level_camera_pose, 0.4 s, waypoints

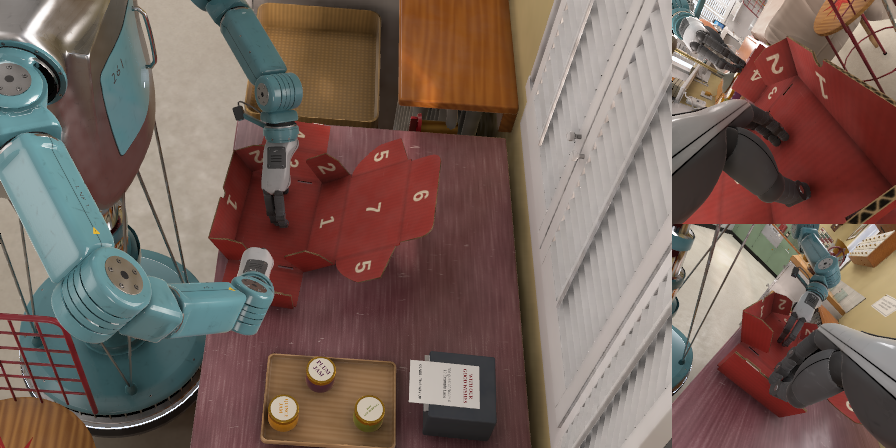R -54 1371 854, 3 98 18, 15 -19 97, 0, tips 14 39 124, 21 47 123, 5 48 124. L -16 1436 1081, 17 98 -3, 7 2 100, 62, tips 13 -8 124, 20 -84 125, 4 -87 126. Base. Camera 2224, 5 81 59, 100 -6 0
R486843464503598518515481597000t500500500i500500500m500500500 L496859520517598497507502600062t500500500i500500500m500500500 B500500500

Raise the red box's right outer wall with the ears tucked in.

R488844472499600501516500599000t501504499i501505502m500501502 L496860521517599497507502600063t502499500i501497501m500501499
